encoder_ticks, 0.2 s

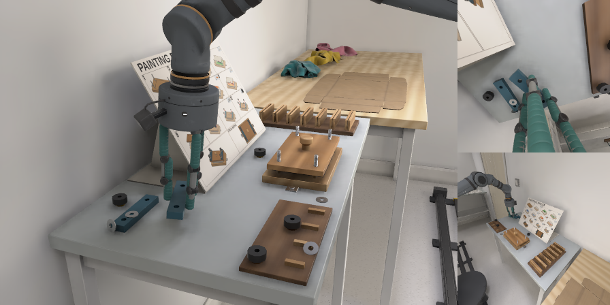R joints -16 11 60 62 -15 61 59, 723 98 53, 11 3 -99, -94 -33 -11, 40. Torso joints 731. Base. Camera 386 721 416, 34 -86 -37, -93 -36 -2
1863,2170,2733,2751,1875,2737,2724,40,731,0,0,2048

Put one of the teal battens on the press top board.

1894,2181,2633,2940,1912,2655,2562,30,731,0,0,2048
